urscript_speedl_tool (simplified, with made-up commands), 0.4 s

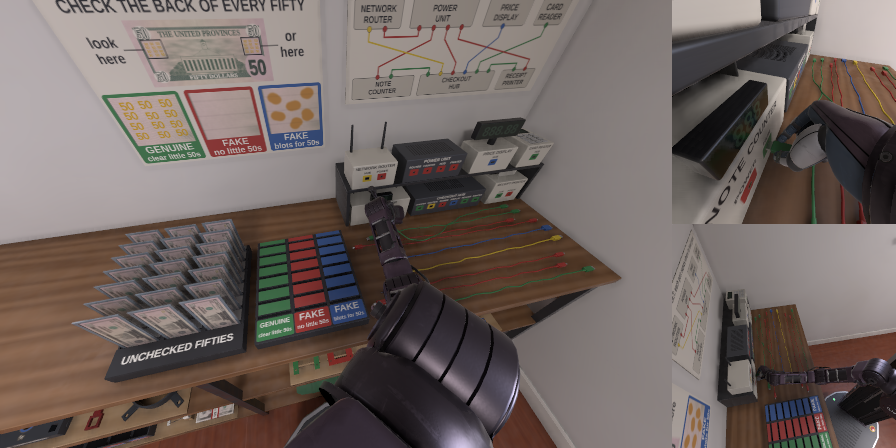R 196 575 623, -11 81 57, 99 2 16, 3, tips 8 28 104, 13 50 105, 6 38 52, -9 36 47, -18 35 42. Base. Head -52 45. Camera 623, 0 71 71, 100 0 0

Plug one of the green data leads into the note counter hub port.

speedl(in_tool([0.011, -0.006, 0.007, 0.00, 0.00, 0.00]), a=5)
rq_move(255)
set_thumb([0.002, 0.005, -0.003])
set_index([0.001, -0.003, -0.001])
set_middle([0.000, 0.000, 0.000])
set_ring([0.000, 0.000, 0.000])
set_little([0.000, 0.000, 0.000])
set_base([-0.001, 0.000, -0.002])
set_head([0.00, 0.00])
